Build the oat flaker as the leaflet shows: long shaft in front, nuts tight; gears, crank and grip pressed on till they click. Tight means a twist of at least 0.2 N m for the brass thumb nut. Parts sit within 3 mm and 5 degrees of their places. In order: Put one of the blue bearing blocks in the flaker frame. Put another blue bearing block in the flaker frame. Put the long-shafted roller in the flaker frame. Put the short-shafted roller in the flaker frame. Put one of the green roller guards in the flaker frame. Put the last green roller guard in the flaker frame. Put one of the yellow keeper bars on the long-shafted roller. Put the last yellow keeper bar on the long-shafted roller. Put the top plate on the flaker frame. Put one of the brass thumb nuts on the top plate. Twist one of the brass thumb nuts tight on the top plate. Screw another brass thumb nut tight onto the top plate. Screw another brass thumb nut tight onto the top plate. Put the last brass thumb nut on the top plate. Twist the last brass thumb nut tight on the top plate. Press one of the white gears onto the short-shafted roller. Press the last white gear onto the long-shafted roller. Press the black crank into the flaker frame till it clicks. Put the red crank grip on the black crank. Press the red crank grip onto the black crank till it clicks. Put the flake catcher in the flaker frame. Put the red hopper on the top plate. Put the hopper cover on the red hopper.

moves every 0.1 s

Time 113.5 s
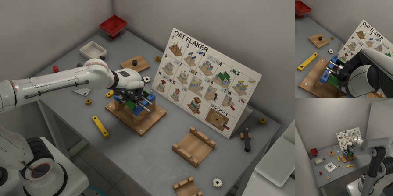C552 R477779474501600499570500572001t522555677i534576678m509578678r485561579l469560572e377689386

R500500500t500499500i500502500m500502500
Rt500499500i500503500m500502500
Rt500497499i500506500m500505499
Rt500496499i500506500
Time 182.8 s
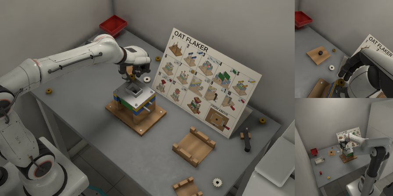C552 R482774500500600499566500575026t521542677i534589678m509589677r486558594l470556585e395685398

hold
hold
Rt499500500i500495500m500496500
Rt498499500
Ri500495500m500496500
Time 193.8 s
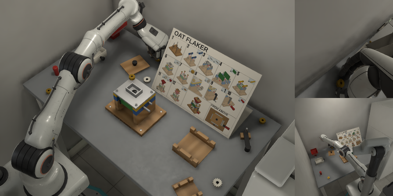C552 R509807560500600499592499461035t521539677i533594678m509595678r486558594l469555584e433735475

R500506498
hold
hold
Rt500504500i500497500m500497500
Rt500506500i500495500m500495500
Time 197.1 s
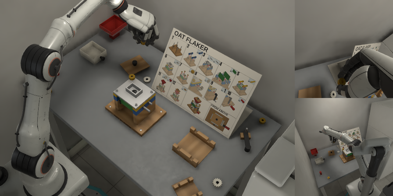C552 R492762538501600500600499491017t520547677i534585678m508586678r486560580l469560572e417698443

R485490449499492501500
R487496448499492500500
R488499446499492500500
R487499446500492501500
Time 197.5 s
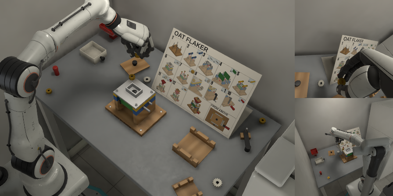C552 R486760516500600500600500504017t520547677i534585678m508586678r486560580l469560572e408687420

R487499447500493501500
R487499446499493500500
R487499447499493500500
R488499447499492500500t504516495
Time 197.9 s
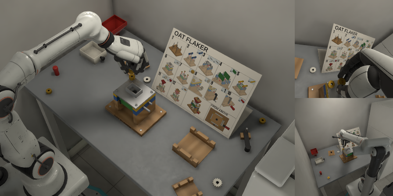C552 R481760493500600501599500516017t521547677i534585678m508586678r486560580l469560572e396685397

R493501447499492500500
R499504448499492501500
R510508451499492501500
R519511457499493500500
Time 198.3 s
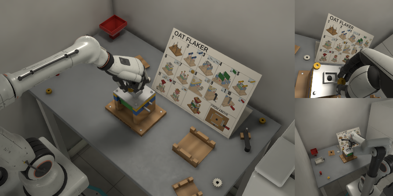C552 R483763471500600501596500528017t522548677i534585678m508586678r486560580l469560572e381689383

R518515469499495500500
R511516482
R506510491499499499500
R502503497
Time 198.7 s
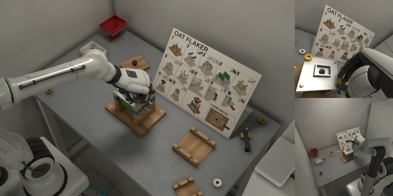C552 R487768464500600500595500532017t522548677i534585678m508586678r486560580l469560572e377690385

hold
hold
hold
hold
R500500501
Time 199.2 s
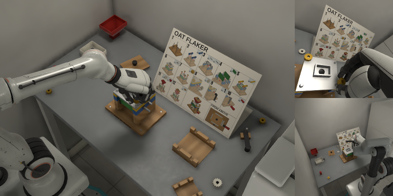C552 R487768464500600500595500532017t522548677i534585678m508586678r486560580l469560572e377690385

hold
Rt502515495i498491497
hold
hold
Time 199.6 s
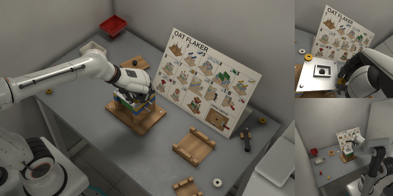C552 R487768464500600500595500532017t521547676i533585678m508586678r486560580l469560572e377690385

R500501500
R500503500
R499505500
R499506499
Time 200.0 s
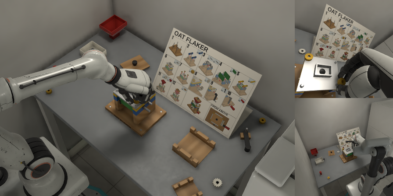C552 R487769464500600500595500532017t521547676i533585678m508586678r486560580l469560572e377690385

R499506499
R499505500500501500500
R500505500
R500505500
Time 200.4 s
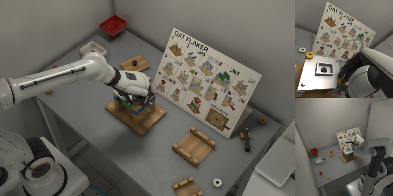C552 R487772464500600500595500531017t521547676i533585678m508586678r486560580l469560572e377690385

R500505500
R500505500
R500500500
R500499499
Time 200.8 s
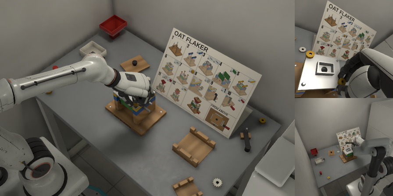C552 R487773464500600500595500531017t521547676i533584678m508586678r486560580l469560572e378690385

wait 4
Rt501514496i499492498m500494498
Rt501506498i499497499m500497499
Rt500499500i499500500m500501500
Rt500499500i500501500
Rt500499500i500502500m500502500
Rt500499500m500502500
Rt500499500
hold
hold
hold
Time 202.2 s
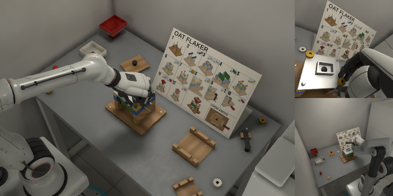C552 R487773464500600500595500531023t521544676i533588678m508589678r486560580l469560572e377690385

R505502501r501500500l499500500
R509503503
R509502510
R505501515t501505499
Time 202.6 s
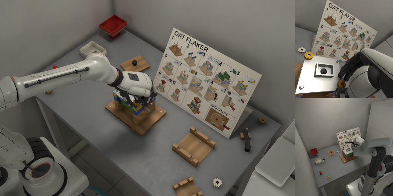C552 R489774466499600500595501531030t520537678i533587678m508589678r487560580l468560572e380689387

R493500509t501509498r499500500l501500500
R481499497t501512498
R486499488t503510498m500499500
R498499484t501501500i500502500r500499502l501500502
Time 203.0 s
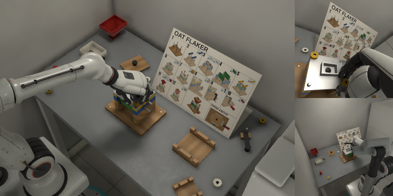C552 R485774466501600500595499531023t521547676i533587678m509595680r486560580l468560572e378690384

R504501482t500498501m500493498
R506500482m500493497r500499502l501499502
R515500491t500498500i499496499
R522500502i499494498m499500500
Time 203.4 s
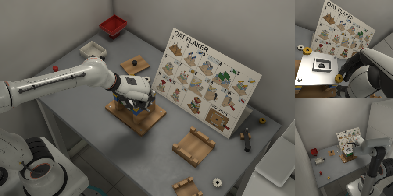C552 R488774460500600500595500531023t521545677i534591679m509587677r486559582l469559575e376690386

R511500511m500502501r500500501l500499501
R495500514r500499503l500499502
R493499518i500501501
R498499520t508506500l501500502
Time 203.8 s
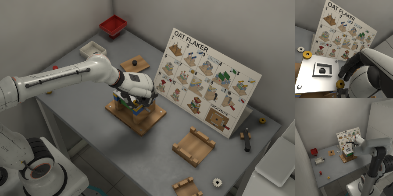C552 R490774464500600499595501531028t515539677i533588677m509588678r486558584l469558576e380688388

R491499511t509510499l501500501
R481500498t506513498
R485500487t503509498
R498499484t499500500r500500502l500499502
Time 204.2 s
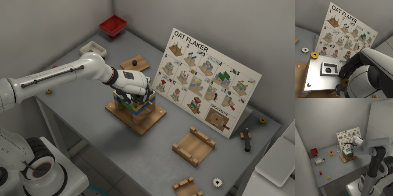C552 R485774466501600500595499531023t524547676i533589678m509595679r486558585l469558577e378690384

R504501481t497497501m500493498
R506500482t497496501m500493498r500500502l501499502
R515500491i499496499
R522501503i499493498m499500500
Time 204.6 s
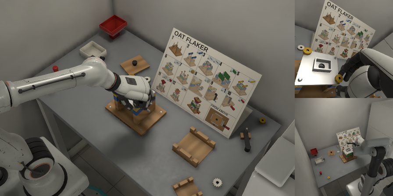C552 R487774461500600500595500531025t522545677i534593679m509588678r486558588l469556579e376690386

R511500511m500501500r500500501
R495499513i500500499r500500502l500500501
R494499518t505505499i500501500m500501500
R499499520t507506499
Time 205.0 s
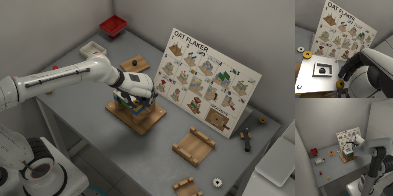C552 R489774465500600499595501531030t515537677i533588677m509588678r486558589l469556580e380688388

R491499511t508510498
R481500498t506514497
R485500487t503509498
R498499484t499500501r500499501l501500501
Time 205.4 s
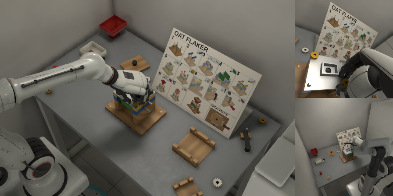C552 R485774466501600500595499531023t524548675i533589678m509595679r486558590l469556581e378690384

R504501481t497497501m500494498
R506500482t497496501m500493498
R515500491m500497499
R522500503i499494499m500500501
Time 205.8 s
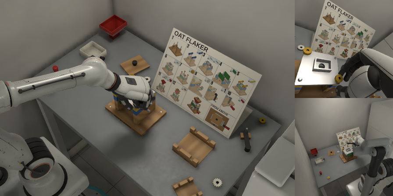C552 R488774460500600500595500531024t521544676i534591678m509588677r486557590l470556581e376690386

R511500511l500500501
R495500513m500501500r500500501
R494499518t505505500i500501500
R498500520t508506500i500501500
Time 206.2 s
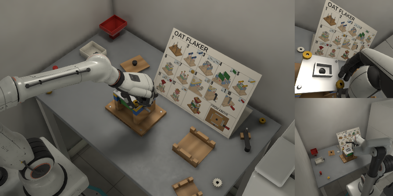C552 R489774465500600499595501531031t515536677i533588678m509589678r486557591l470556582e380688388

R491500511t509510499
R481500498t506514497
R486499488t505511497
R498499483t500502499m500499500
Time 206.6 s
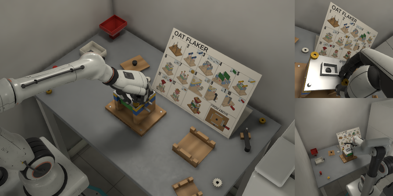C552 R485774467501600500595500531024t524546676i533589678m509593679r486557591l470556582e378690384

R504500481t498497501m500494498
R506500483t497496501m500493498
R515500492t498497501i499496499m500497499
R522501502i499494498m500500501
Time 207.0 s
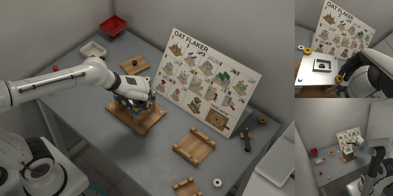C552 R488774461500600500595500531023t522545676i534591678m509588677r486557591l470556582e376690386

R511500510i500497499l500499501
R495499513i500500501m500501500r499500501
R493499518i500501501
R498500520t508506499
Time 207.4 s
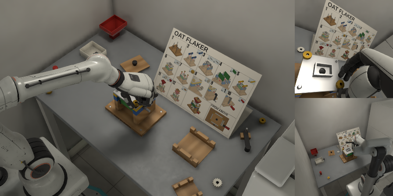C552 R489774465500600499595501531031t515537678i534589678m509589678r486557592l469555583e380688388

R491500511t509510498
R481499498t506513498
R486499488t505511498
R498499485t500502500
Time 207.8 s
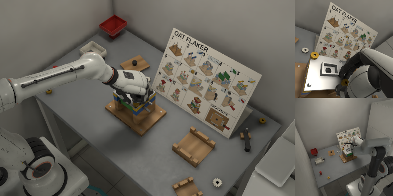C552 R485774466501600500595499531023t524547676i533589678m509594679r486557592l469555583e378690384

R502501488t497497501
Rt497496501m499493498
hold
Ri500498499m500494498
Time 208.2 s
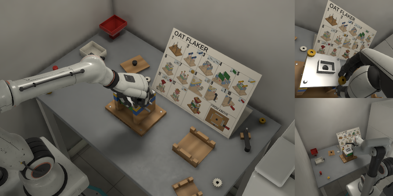C552 R485774464500600500595500531025t522544677i534591679m508591678r486557592l469555583e376690384

R499500498m500494498
R501500492i500497499
R504500486i499497499m500494498
R514500492
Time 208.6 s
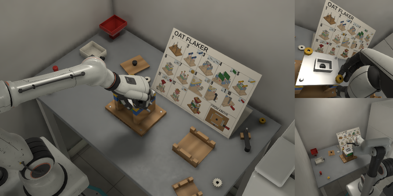C552 R487774461500600500595500531024t522544677i535592678m509585676r486557592l469555583e375690384

R521500502i498493499m500502501
R511500510m500504502l501500500
R496499514i500501500m500504501r500500501
R494499518t504505499
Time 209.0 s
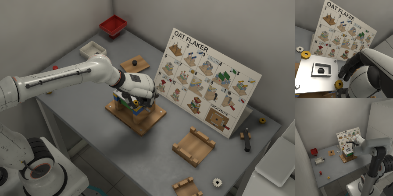C552 R490774464499600499595501531027t515539677i533587678m509589678r486557592l470555584e380689388

R498500520t508506499
R491500511t509511498
R481499498t507514497
R486499487t504510498
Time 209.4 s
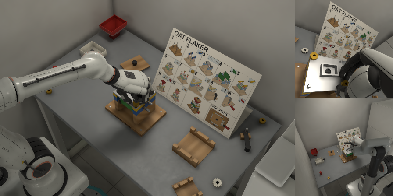C552 R485774467501600500595500531023t524547675i533589678m509593679r486557593l470555584e380689385

R498499484t499500500
R504501481t497497501m500494498
R506500483t497496501m500494498
R515500492
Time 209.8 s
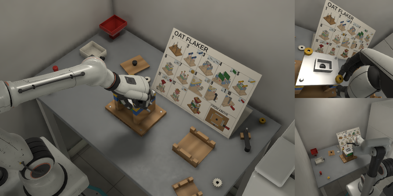C552 R486774461500600500595500531025t522545676i534594679m509589677r486557593l470555584e375690384

R522501502i499494499m500500501
R511500510m500501501l500500501
R495499514i500500501
R494499518
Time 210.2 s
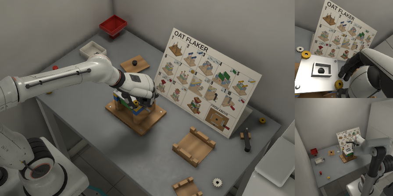C552 R490774464500600499595501531030t515538677i533589678m509589678r486557593l469555584e380689388

R498499520t508506500i500501500
R491499511t509510499
R481500498t507514498
R485500487t503510498
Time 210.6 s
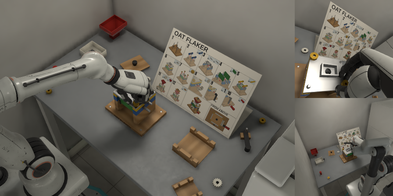C552 R485774467501600500595500531024t524546676i533589678m509593679r486557593l469555584e380689385

R498499484t499500500
R504501481t497497501m499494498
R506500483t497496501m499493498
R515500492
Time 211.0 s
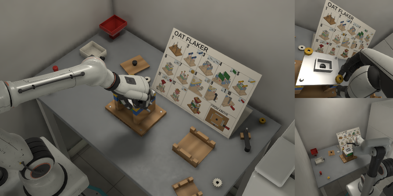C552 R487774461500600500595500531025t522545677i534593679m508588678r486557593l469555584e375691384

R522500502i499494499m501500500
R511500510
R495500514i500499500m500502500
R494499518i500501500
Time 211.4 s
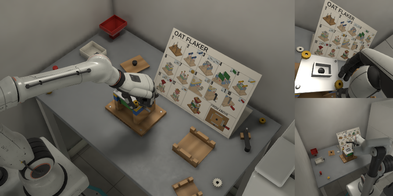C552 R490774464500600499595501531029t515538677i533588678m509589678r486557593l469555584e380689388

R499499520t508506499i500501500
R491499511t509510498
R481500498t507514497
R486500487t503508498
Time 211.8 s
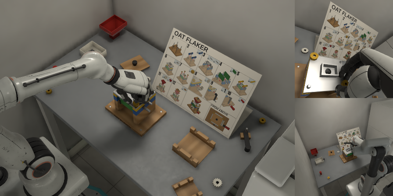C552 R485774467501600500595500531023t524546676i533589678m509593679r486557593l469555584e380689385

R498499483t499500500
R504501481t497497501m500494498
R506500483m500494498
R515500492i499496499
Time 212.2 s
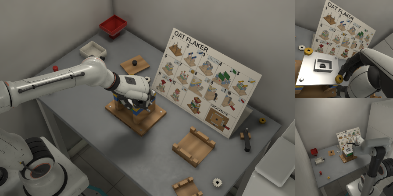C552 R487774461500600500595500531025t522545676i534593679m509588677r486557593l469555584e375691384

R522500503t499499500i499494498m500500501
R511500510i500497499
R496500514
R494499518t505505500i500501501
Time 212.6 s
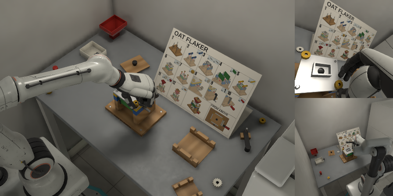C552 R490774464499600499595501531029t515538677i534588677m509589678r486557593l469555584e380689388

R498500520t508506500
R491500510t510511499
R481500498t507514498
R485499488t505512498
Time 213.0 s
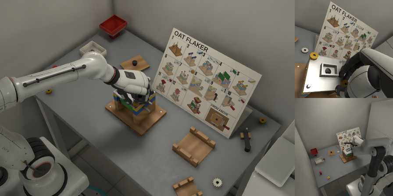C552 R485774467501600500595500531024t524546677i534589678m509593680r486557593l469555584e380689385

R498499484t500503499
R504501481t497497500m500494497
R506500483m500494497
R515500492t498496501
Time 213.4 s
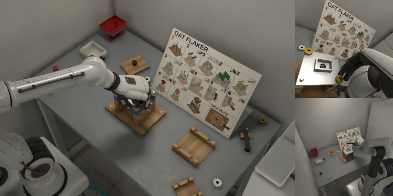C552 R487774461500600500595500531024t522545676i534593679m509588677r486557593l469555584e375690384

R522500502i499494498m499500500
R511500510t499499500m500501501
R495499512i500499500
R491499509t504505499i500501500
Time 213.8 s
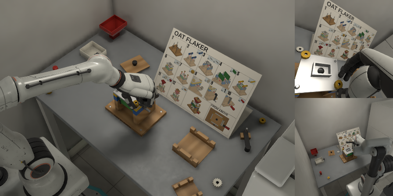C552 R490774464500600499595501531029t516539677i534588678m509589678r486557593l469555584e379689388

Rt507507499
Rt508508499i500501500
Rt507509499
Rt507510499
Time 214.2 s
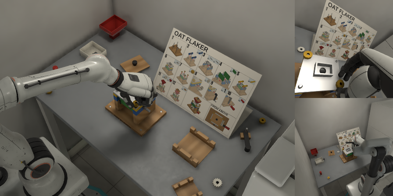C552 R489774464500600499595500531029t520539677i534589678m509589678r486557593l469555584e379689387

Rt506511498
Rt506511498
Rt506512497
Rt506513497
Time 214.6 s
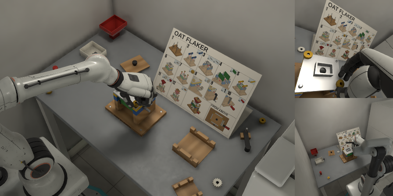C552 R489774464500600499595500531029t521539678i534589678m509589678r486557593l469555584e379689387

Rt505514497
Rt504514497
Rt504515496
R503499507t504516496
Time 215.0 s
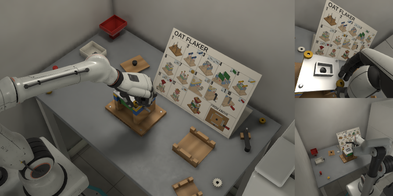C552 R489774464500600499595501531028t522540677i534589678m509589678r486557593l469555584e379689387

R506499515
R500499514t504517496
R486499503t501519495
R482499491t497511497
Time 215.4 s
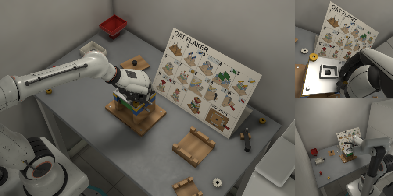C552 R485774468500600499595500531013t526556673i534589678m509590679r486557593l469555584e380689386

R493499485t496501500
R502501482t496490502
R504501480t494489503m499494498
R510500486t495491502m499494498
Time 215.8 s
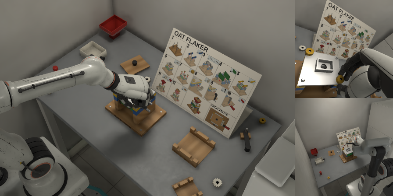C552 R486774461500600500595500531024t522547676i535594679m509589678r486557593l469555584e375691384

R521500497t498495501i499495499m500498499
R518500507t500498500i499495499m500501500
R501500512t501500500i500499500r500500501
R492499516
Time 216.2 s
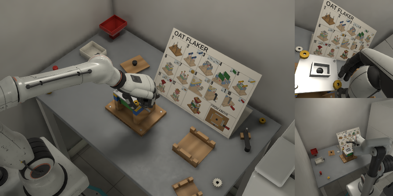C552 R490774464499600499595501531028t515539677i534589678m509589678r486557594l469555585e379689388

R496500520t507505500
R496500516t509508499
R485500504t509513498
R482499492t505513498
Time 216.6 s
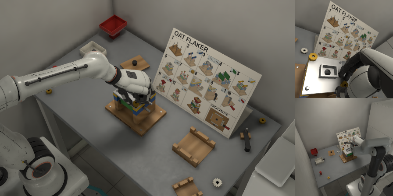C552 R487774468500600499595500531026t522541677i534589678m509589678r486557594l469555585e380689386

R492498486t503508499
R502500483t498499500m500496499
R504500481t497496501m500493498
R509500486
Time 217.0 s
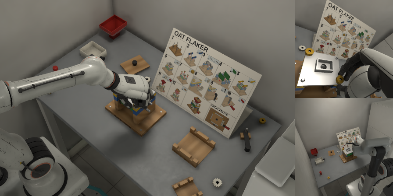C552 R486774462500600500595500531024t523546676i535593679m509589678r486557594l469555585e375690384

R520501497m500499500
R518501507t499499500i499495499m500501500
R502500512i500499500
R493499516
